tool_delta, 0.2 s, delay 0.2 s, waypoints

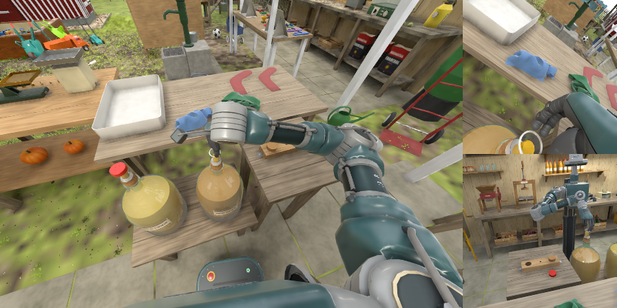R -57 400 330, -4 100 0, -28 -1 96, 30, tips 14 24 124, 24 70 126, 7 68 125, -10 42 57, -22 41 51. Base. Camera 597, 0 79 61, 100 0 0

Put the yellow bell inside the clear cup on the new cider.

R500500495500500500504t500499500i500502500m500504500r500499505l501499507 B500501500
